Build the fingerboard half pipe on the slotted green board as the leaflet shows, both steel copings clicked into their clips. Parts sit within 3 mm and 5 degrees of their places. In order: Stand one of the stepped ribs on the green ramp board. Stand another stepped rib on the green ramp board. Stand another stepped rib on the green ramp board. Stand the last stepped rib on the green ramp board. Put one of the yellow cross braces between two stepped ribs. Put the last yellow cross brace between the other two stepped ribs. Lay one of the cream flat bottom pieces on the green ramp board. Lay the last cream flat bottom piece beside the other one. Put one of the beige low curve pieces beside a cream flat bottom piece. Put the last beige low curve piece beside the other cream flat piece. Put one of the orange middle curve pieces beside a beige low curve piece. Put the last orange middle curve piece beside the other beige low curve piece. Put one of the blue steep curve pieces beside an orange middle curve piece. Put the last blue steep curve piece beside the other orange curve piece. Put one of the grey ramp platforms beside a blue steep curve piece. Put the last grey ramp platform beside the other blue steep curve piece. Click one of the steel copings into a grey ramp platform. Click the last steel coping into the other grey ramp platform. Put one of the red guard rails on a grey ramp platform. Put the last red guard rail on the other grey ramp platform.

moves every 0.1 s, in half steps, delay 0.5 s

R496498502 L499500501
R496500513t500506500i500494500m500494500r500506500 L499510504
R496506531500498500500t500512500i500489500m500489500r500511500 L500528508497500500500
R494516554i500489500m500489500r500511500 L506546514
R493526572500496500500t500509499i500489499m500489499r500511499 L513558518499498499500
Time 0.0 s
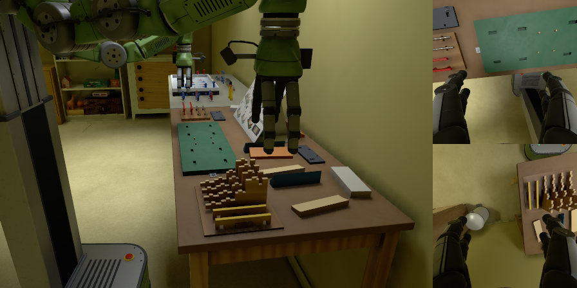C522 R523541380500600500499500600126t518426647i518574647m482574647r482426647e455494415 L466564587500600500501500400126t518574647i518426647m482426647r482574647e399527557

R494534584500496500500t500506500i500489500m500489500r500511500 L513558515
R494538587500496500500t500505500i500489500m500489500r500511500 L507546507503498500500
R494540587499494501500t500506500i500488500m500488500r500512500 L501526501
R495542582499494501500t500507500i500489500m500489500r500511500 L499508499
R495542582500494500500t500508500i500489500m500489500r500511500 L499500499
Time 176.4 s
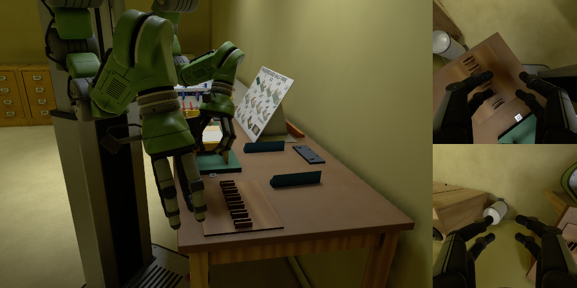C522 R483564351520594472475533591037t518473647i518526646m482526646r482473647e429538425 L493578444478589460413500549044t518531646i518472646m482471646r482528646e463538531

B505495479
B502498489
hold
hold
hold
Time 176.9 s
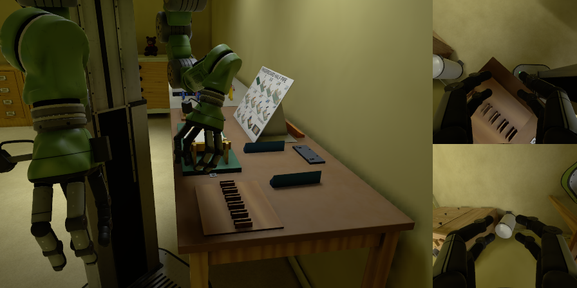C522 R454564333514594469494532594037t518473647i518526646m482526646r482473647e417538417 L484578423471589466424500565046t518531646i518469646m482469646r482531646e472538514

hold
hold
L524506506501498499500
L553514513507492493500
L575518525519478479500
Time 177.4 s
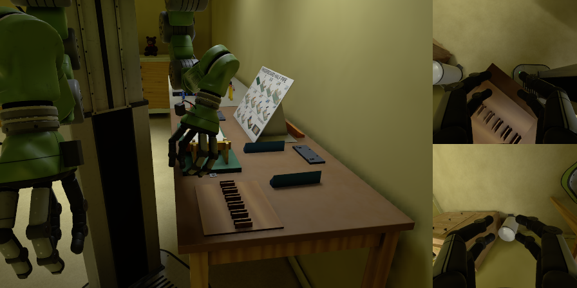C522 R448564331513594468498533595037t518473647i518526646m482526646r482473647e415538416 L481578419469589467427500569046t518531646i518469646m482469646r482531646e473538510

L585522538533462465500
L588520549539452457500
L589518557542450457500
L591514570545450466500
L592514580547450475500
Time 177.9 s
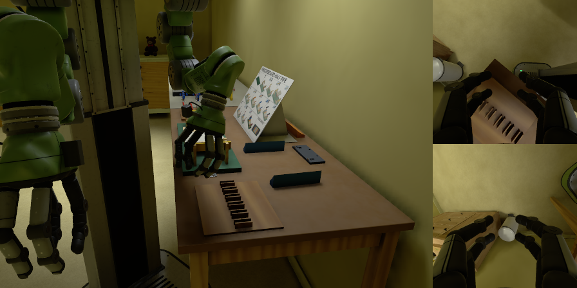C522 R448564331513594468498533594037t518473647i518526646m482526646r482473647e415538415 L487579420472590468425500567046t518531646i518469646m482469646r482531646e473538509

L591512590546452488500e521490457
L589510595544456500500
L585508600541462505500
L581508604537468507500
L575508607531474504500
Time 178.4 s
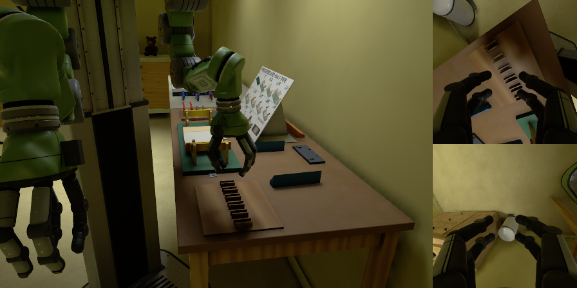C522 R448564331513594468498533594037t518473647i518526646m482526646r482473647e415538415 L512585435510599499406510533046t518531646i518469646m482469646r482531646e475535505

L573506610527478503500
L570506613521482503500
L567506613516488501500e527508503
L566506615508494500500
L563506618
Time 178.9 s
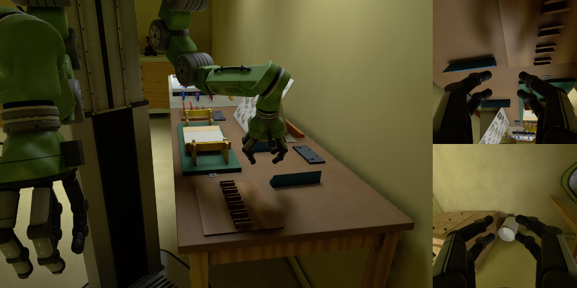C522 R449564331513594468498533594037t518473647i518526646m482526646r482473647e415538415 L536588461503591541400503499046t518531646i518469646m482469646r482531646e483531494

L560506618
L560506618
L559506619
L559508619
L557508621
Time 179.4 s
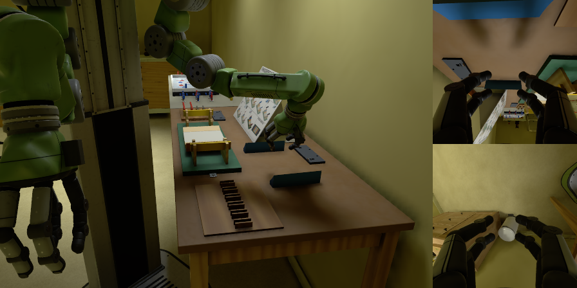C522 R449564331513594468498533594037t518473647i518526646m482526646r482473647e415538416 L554590492492583555401501484046t518531646i518469646m482469646r482531646e491533494

L556508619
L553508620
L553510620
L552512621
L552512618
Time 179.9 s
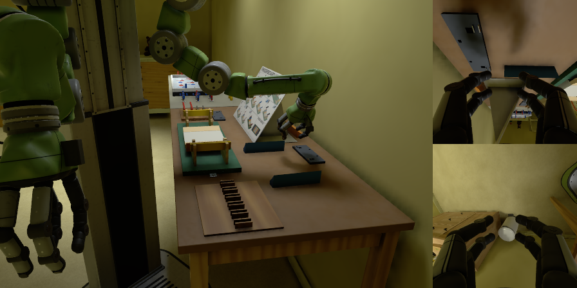C522 R449564331513594468498533594037t518473647i518526646m482526646r482473647e415538416 L570592523492583555401501484046t518531646i518469646m482469646r482531646e499539499

L542512602
L532510581
L518512549
L505512521
hold
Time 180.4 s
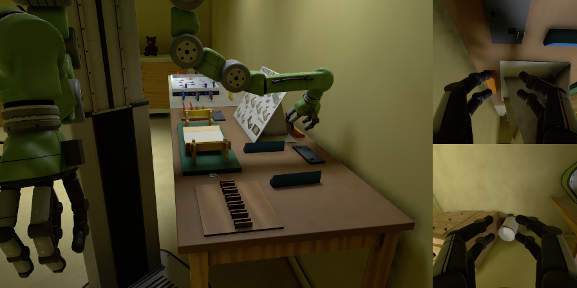C522 R449564331513594468498533594037t518473647i518526646m482526646r482473647e415538416 L585596556492583555401501484046t518531646i518469646m482469646r482531646e514538508

L497500500
hold
hold
hold
hold
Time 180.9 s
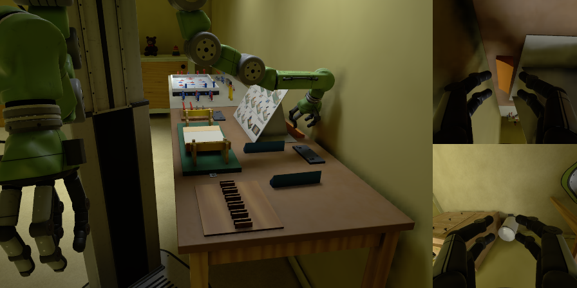C522 R449564331513594468498533594037t518473647i518526646m482526646r482473647e415538416 L593600574492583555401501485046t518531646i518469646m482469646r482531646e525534517

hold
L497498497
hold
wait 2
L499510501
L500522506
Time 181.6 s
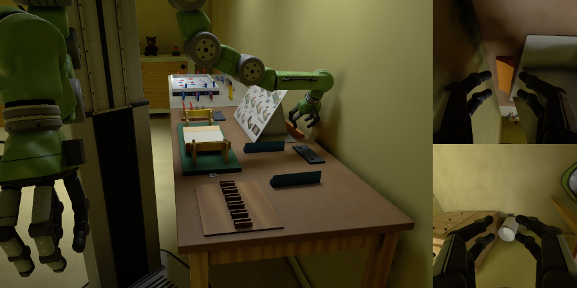C522 R449564331513594468498533594037t518473647i518526646m482526646r482473647e415538416 L592600574493583555401502485046t518531646i518469646m482469646r482531646e524535517

L499530510501500499500
L498532514
L495528514
L498518511
L496512507
L497506503
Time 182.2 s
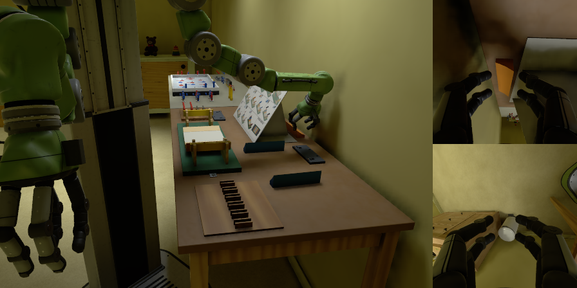C522 R449564331513594468498533594037t518473647i518526646m482526646r482473647e415538416 L593603574493583555401502485046t518531646i518469646m482469646r482531646e525535517

hold
hold
hold
Lt500497501i500502501
hold
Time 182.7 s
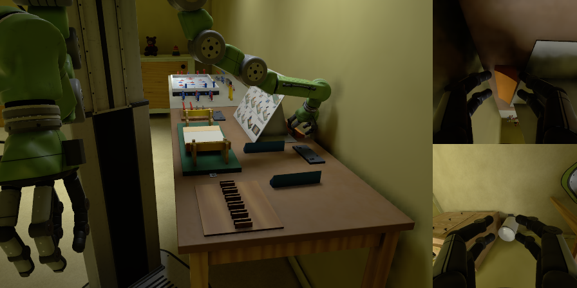C522 R449564331513594468498533594037t518473647i518526646m482526646r482473647e415538416 L593610577493583556401502485046t518531646i518469646m482469646r482531646e527535519

Lt500497501
Lt500496500i500502500
Lt500495500i500503500
Lt500495500
Lt500495500
Lt500495500i500502501
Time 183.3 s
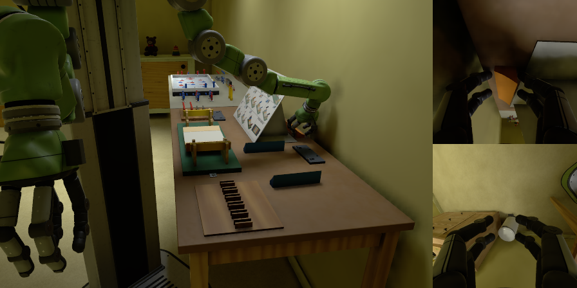C522 R449564331513594468498533594037t518473647i518526646m482526646r482473647e415538416 L592610577493583556401502485043t518529647i518470647m482469646r482531646e527535519

Lt500494499
Lt500494499
Lt500493499
Lt500492498
hold
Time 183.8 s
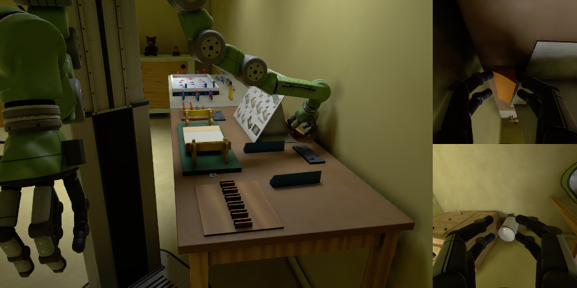C522 R449564331513594468498533594037t518473647i518526646m482526646r482473647e415538416 L592610577493583556401502485035t518523647i518472647m482469646r482531646e527535519

L498498496497500500500t500491497
L500498489492500500500
L501498482486500498500
L500498476481500497500
L502498469479500497500
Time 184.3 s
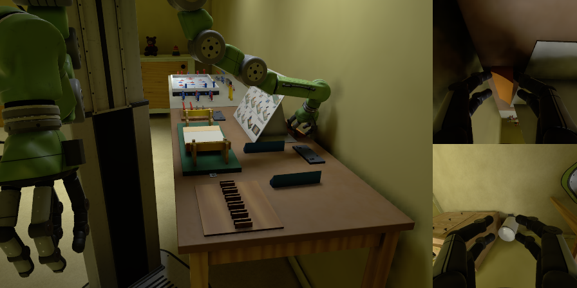C522 R449564331513594468498533594037t518473647i518526646m482526646r482473647e415538416 L592610577493583556401502485034t518519647i518470649m482469646r482531646e527535519

L504500463476500497500
L504502460472500496500
L504500460472502496500
L505500459472502496500
L504502460473500497500
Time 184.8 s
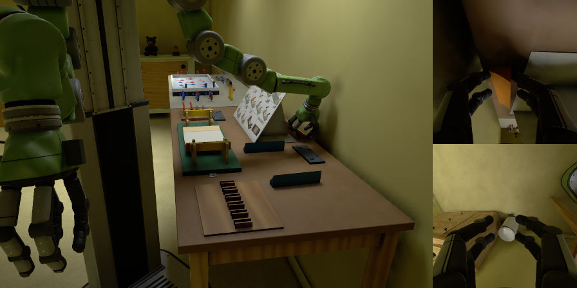C522 R449564331513594468498533594037t518473647i518526646m482526646r482473647e415538416 L593610573495589546401502485033t518516647i518467649m482469646r482531646e526535519

L504502466476500497500
L502500472479500497500
L501500479484500496500
L499502486490500499500
L498500493494500500500
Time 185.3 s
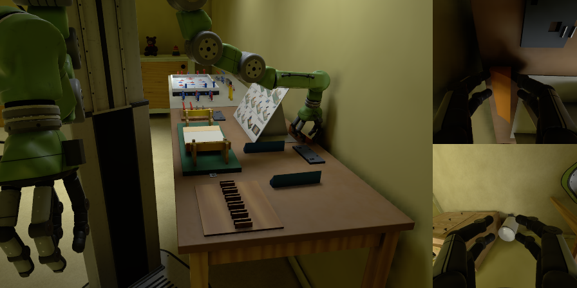C522 R449564331513594468498533594037t518473647i518526646m482526646r482473647e415538416 L595611561499597523401502485033t518516646i518467649m482469646r482531646e525533520

hold
L499500499
hold
Lt500501500i500507497m500502500r500498500
Lm500508500r500492500
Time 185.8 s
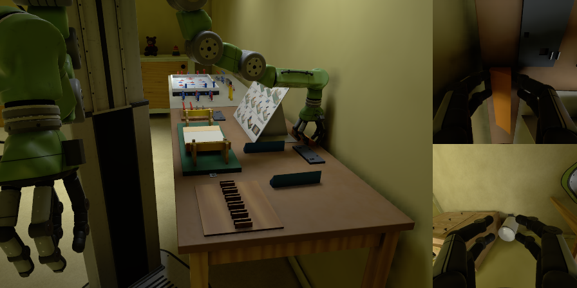C522 R449564331513594468498533594037t518473647i518526646m482526646r482473647e415538416 L596612555501600508401502485033t518516646i518467649m482469646r482531646e526532521

L497498500m500511500r500488500
Lt500496499i500507498m500501500r500498500
Lt500490497i500511498m500503499r500496499
Lt500486495i500516496m500508497r500493497
Lt500486495i500517496m500510497r500491497
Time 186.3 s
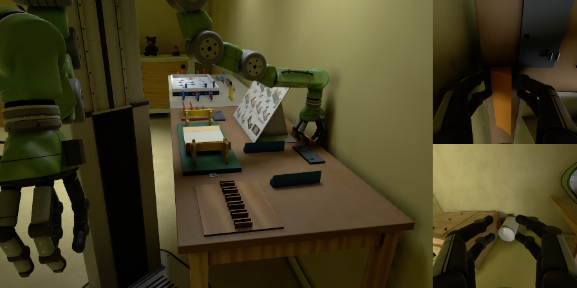C522 R449564331513594468498533594037t518473647i518526646m482526646r482473647e415538416 L596612554501600508401502485034t518518647i518468648m482469646r482531646e526531522

hold
Lt500488496i500517496m500506499r500496499
hold
hold
L497492500
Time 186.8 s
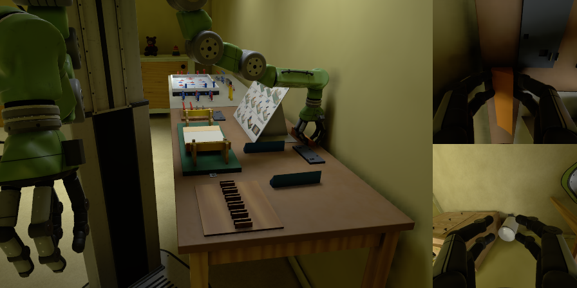C522 R449564331513594468498533594037t518473647i518526646m482526646r482473647e415538416 L596612554501600508401502485032t519518647i518470647m482476645r482521645e526531522

L497480497
L491462483t500489495i500513497m500505498r500497499
L487442464t500491496m500502499r500499499e474506476
Re500502500 L479438432500496500500t500493497i500512497m500501500r500501500e463506463
L472440406500488500500t500495498r500502500
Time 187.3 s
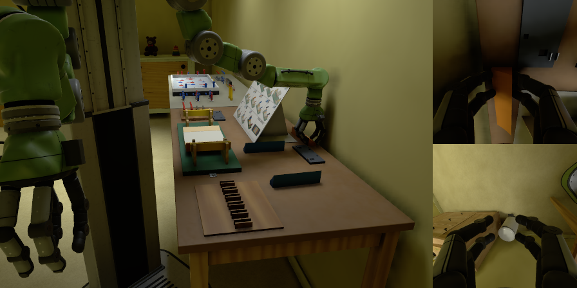C522 R449564331513594468498533594037t518473647i518526646m482526646r482473647e415538416 L596611554501600507401502485029t519517647i518472647m482476646r482520645e526531522

L473448391499476501500t500494498
L478458385500466503500i500513496
L484468382500458503500t500490497i500517495m500504499r500496499
L488480383499450504500i500516496
L491500386497442503500t500491497m500502499r500497500
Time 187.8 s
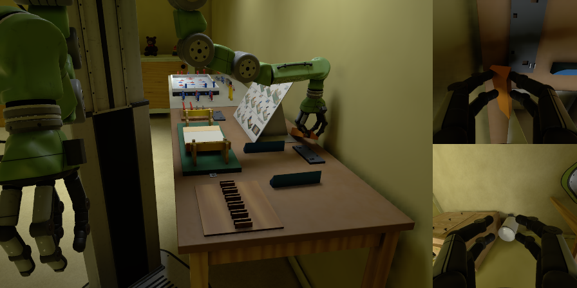C522 R449564331513594468498533594037t518473647i518526646m482526646r482473647e415538415 L594601546501600508401502484026t518514645i518472647m482481644r482517644e520532516

L494520388499436499500t500493498i500514497m500498501r500502501
L492548400500436497500t500495498i500512497m500495501r500505502
L491570415500442497500t500496499i500510498m500493502r500507502
L492576447499462499500t500497499i500508498m500494502r500506502
L495568473497484497500i500507498m500495501r500505501
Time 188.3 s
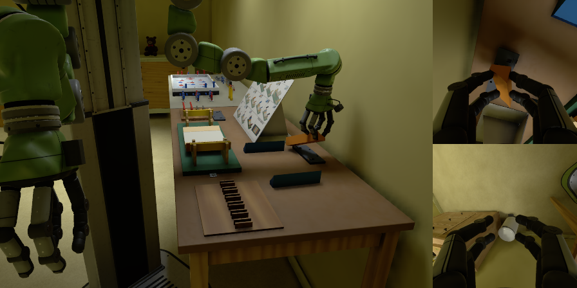C522 R449564331513594468498533594037t518473647i518526646m482526646r482473647e415538415 L588591513497600508415501448026t518513646i518472648m482484644r482516643e513529505

L497548492i500506499m500496501r500504501
L497526500499498499500t500508501i500503500m500503501r500497501
L494522500t500509501i500502502
Lt500509501
Lt500503500i500501503
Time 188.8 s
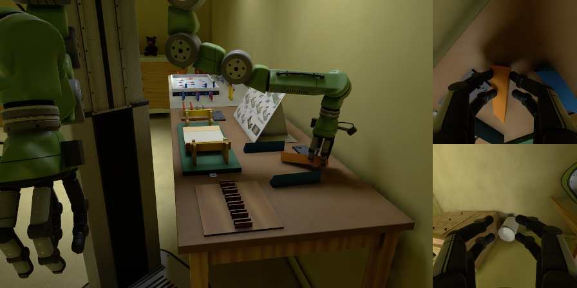C522 R449564331513594468498533594037t518473647i518526646m482526646r482473647e415538416 L587607491494600506448502415021t518512646i518476647m482478646r482522646e515530497

L503502500500500500500m500503500
Lt500499500i500501504
Lt500499500i500500503m500501500
hold
hold
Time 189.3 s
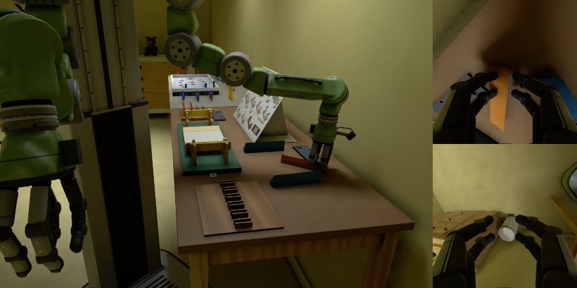C522 R448564331513594468498533594037t518473647i518526646m482526646r482473647e415538415 L587610491497600506449504414025t518521647i518480644m482479647r482520647e515532497

L497504503i500498502m500499500r500501500
L497500503t500506500i500491501m500493500r500506500
L497494503t500512500i500483501m500488500r500512500
L497490503t500516500i500475499m500483500r500516500
L497494503t500518500i500475498m500482500r500518500
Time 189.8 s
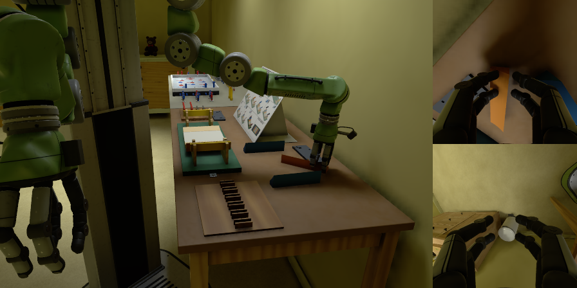C522 R448564331513594468498533594037t518473647i518526646m482526646r482473647e415538415 L588609490498600506450505414022t518520647i518482647m482481647r482520647e514532497

L499500501t500518500i500482498m500481500r500519500
L499494501t500518500i500485499m500481500r500519500
L499482501t500518500i500486500m500481500r500519500
L499476501t500518500i500484500m500481500r500519500
L499474501t500515500i500483500m500481499r500519499
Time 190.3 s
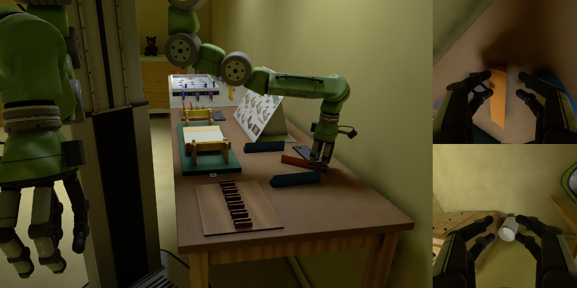C522 R449564331513594468498533594037t518473647i518526646m482526646r482473647e415538415 L588608490497600506449504414053t518533647i518464648m482468647r482532647e514531497

L497472500499506499500t500517499i500482498m500481498r500519498
L496470502497512497500t500516496i500482495m500482495r500518495
L494472503494522495500t500515493i500482491m500482491r500518491
L492478506491530495500t500518489i500481489m500482489r500518489
L490482507490536493500t500517488i500483489m500483489r500517489
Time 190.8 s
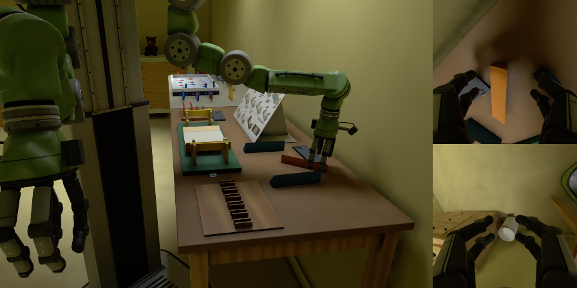C522 R449564331513594468498533594037t518473647i518526646m482526646r482473647e415538416 L588605491497600506449504414107t518562647i518439647m482440647r482560647e514530497

L489484509488536495500
L489486509487536496500
L491488510487536496500
L491490510487536496500
L489492512487536496500
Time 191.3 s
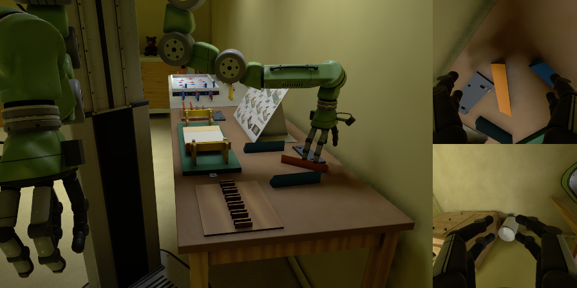C522 R449564331513594468498533594037t518473647i518526646m482526646r482473647e415538416 L587598491502600501434502425126t518587638i518412638m482412638r482588638e510529498

L489492512487536496500
L489494512489536498500
L489496512489536498500
L489498512490536496500
L489500512490536496500
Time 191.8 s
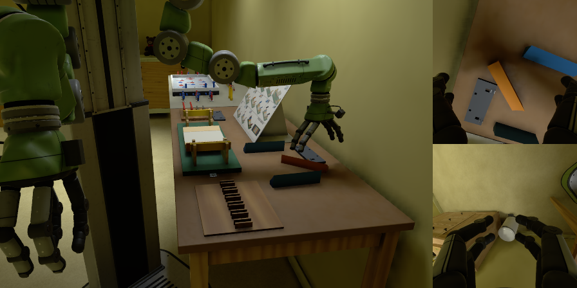C522 R449564331513594468498533594037t518473647i518526646m482526646r482473647e415538415 L584595493504599488412498452126t518596632i518404633m482404632r482596632e505530501

L489502509489536498500
L491502510489536498500
L492504512489536498500
L492506512489536500500
L492508512489536500500
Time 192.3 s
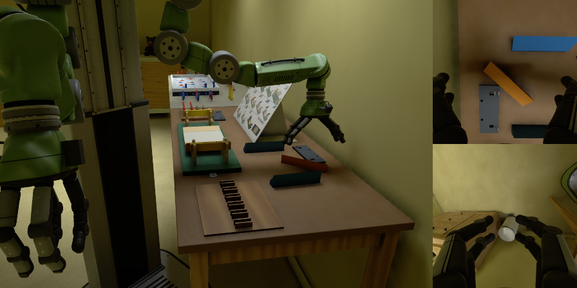C522 R449564331513594468498533594037t518473647i518526646m482526646r482473647e415538415 L582594496502597477401498485126t518596632i518404633m482404632r482596632e504531504

L492508512487536502500
L492510509487536505500
L495514509487536505500
L495516509490534505500
L496518507493526505500
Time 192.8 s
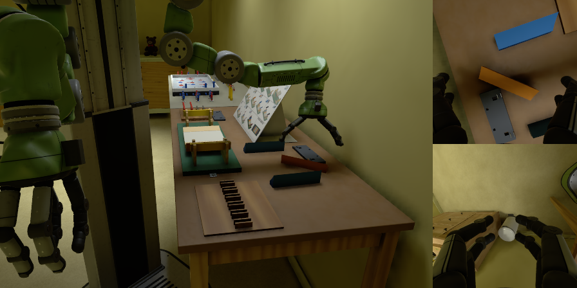C522 R449564331513594468498533594037t518473647i518526646m482526646r482473647e415538415 L580595498493594467402499519126t518596632i518404633m482404632r482596632e507531506

L496520504494518503500
L496516502
L497510500500502500500
L497504500
hold
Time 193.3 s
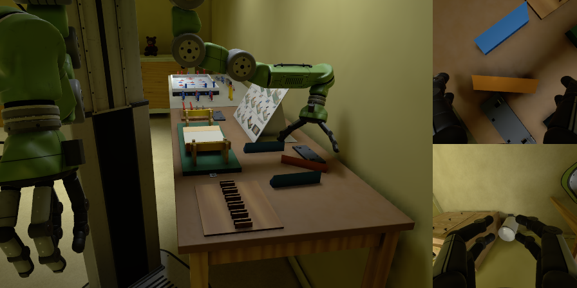C522 R449564331513594468498533594037t518473647i518526646m482526646r482473647e415538415 L578599501477590462413499550126t518596632i518404633m482404632r482596632e517530510

hold
L499510499500496500500
Re500498500 L499522499499492499500e494520500
L497534500
L497538500
L500532500
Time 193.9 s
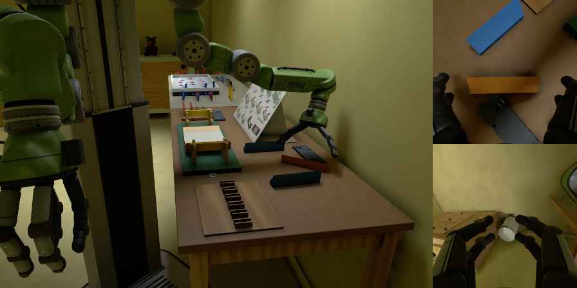C522 R449564331513594468498533594037t518473647i518526646m482526646r482473647e415538416 L578602501474589462417499555126t518596632i518404633m482404632r482596632e520531510

L499526501
L499516501
L497508500
hold
hold
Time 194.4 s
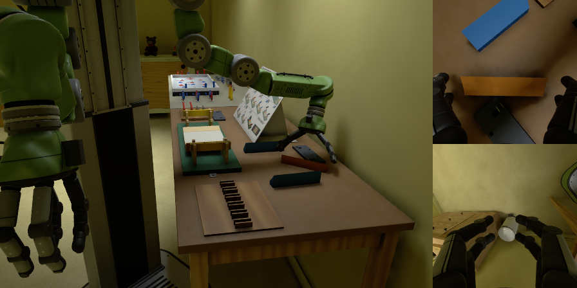C522 R449564331513594468498533594037t518473647i518526646m482526646r482473647e415538416 L578609501476588460415500552126t518596632i518404633m482404632r482596632e520534511

Lt500496503i500503502m500503502r500497502
Lt500491508i500509506m500509506r500491506
Lt500487509i500512508m500512508r500488508
Lt500488509i500511507m500511507r500489507
Lt500499501i500508505r500493505
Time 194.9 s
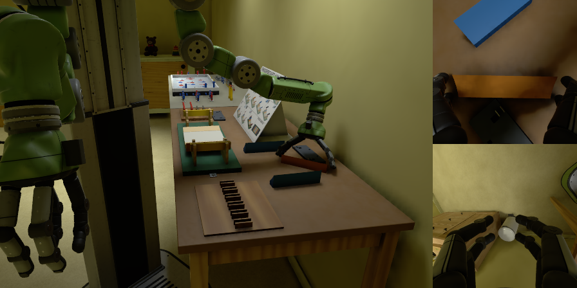C522 R449564331513594468498533594037t518473647i518526646m482526646r482473647e415538416 L578614501476588460415500552126t518596632i518404633m482404632r482596632e521536511

Lt500498501i500505503r500496502
Lt500494503i500510505m500510505r500492504
Lt500490504i500512505m500512505r500487505
hold
hold
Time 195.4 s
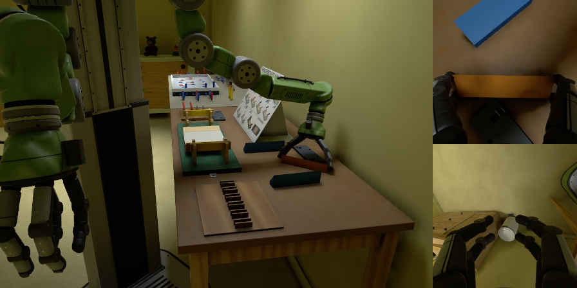C522 R449564331513594468498533594037t518473647i518526646m482526646r482473647e415538416 L578613501476589460415500552126t518587639i518412638m482412638r482587639e521536511

Li500513506
Lm500512506
hold
L497498500
L497488500
L497476500500504500500
L497454497503526497500
L495436493505552494500
L492436488509568487500
L489448485510572480500
L489458482512572473500
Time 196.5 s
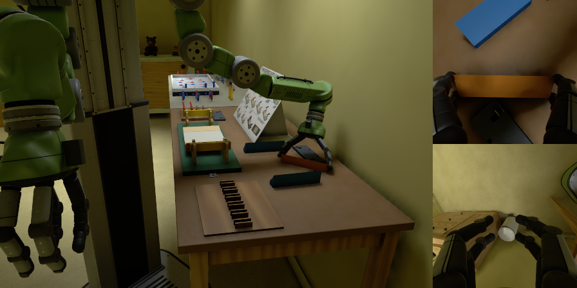C522 R449564331513594468498533594037t518473647i518526646m482526646r482473647e415538416 L578612501476589460415500552126t518586639i518413638m482413638r482586638e520536511

L489464482511570467500
L491470481510568463500
L492476479507568463500
L493478478506568464500
L493482475501570466500
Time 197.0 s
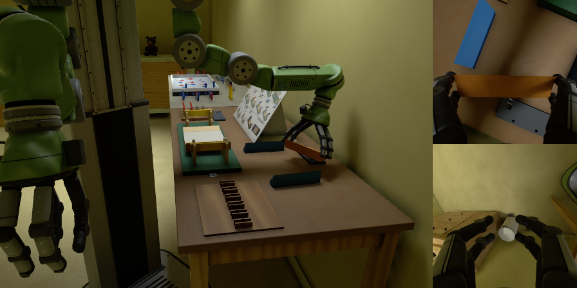C522 R449564331513594468498533594037t518473647i518526646m482526646r482473647e415538416 L576598499472594482453503588126t518586639i518413638m482413638r482586638e518532505

L495484471500572473500
L497484468502576480500
L500486465507576490500
L498488460511576500500
L497488456517576508500
